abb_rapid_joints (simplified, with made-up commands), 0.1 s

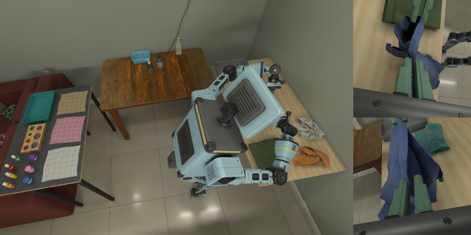R joints 91 10 -63 79 -83 50 -31, 544 151 1057, 3 90 -43, 100 -6 -6, 9. L joints 114 49 -74 76 -61 94 -58, 552 260 1110, -8 -56 -83, -100 4 7, 5. Torso joints 440. Base. Camera -221 -523 2207, 5 55 -83, 99 -14 -4
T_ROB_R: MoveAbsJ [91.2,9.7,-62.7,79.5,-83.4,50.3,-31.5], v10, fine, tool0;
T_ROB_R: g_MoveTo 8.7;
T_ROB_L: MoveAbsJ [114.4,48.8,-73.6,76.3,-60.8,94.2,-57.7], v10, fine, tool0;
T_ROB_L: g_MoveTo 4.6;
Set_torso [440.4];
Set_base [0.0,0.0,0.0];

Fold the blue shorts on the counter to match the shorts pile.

T_ROB_R: MoveAbsJ [91.1,9.9,-62.7,79.8,-83.5,50.3,-31.3], v20, fine, tool0;
T_ROB_R: g_MoveTo 23.7;
T_ROB_L: MoveAbsJ [114.4,48.9,-73.6,76.2,-60.7,94.3,-57.7], v10, fine, tool0;
T_ROB_L: g_MoveTo 0.0;
Set_base [0.1,0.1,0.0];
